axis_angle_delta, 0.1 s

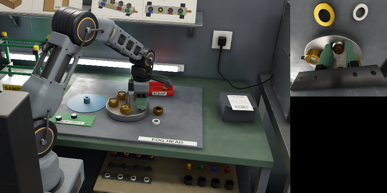R 469 -245 64, 0 0 -100, -99 -13 0, 30. Base. Camera -670 -404 698, 88 11 -47, 14 -99 3

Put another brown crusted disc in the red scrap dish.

position: 0.0 0.0 0.0; rotation: -0.57 -0.81 0.12 0.1; gripper: 1.5
